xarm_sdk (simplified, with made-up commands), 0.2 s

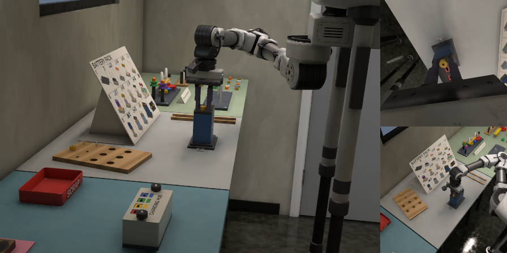R 552 5 140, 0 0 -100, 99 -14 0, 25. Base. Camera 381 1662 548, 12 -95 -28, -99 -14 4
arm.set_servo_cartesian([551.6, 4.9, 139.9, -179.9, -0.2, 82.2])
arm.set_gripper_position(191)
base.move(0.0, 0.0, 0.0)

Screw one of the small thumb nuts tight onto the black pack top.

arm.set_servo_cartesian([551.4, 5.1, 139.7, -179.9, -0.2, 113.7])
base.move(-0.2, 0.1, 0.0)
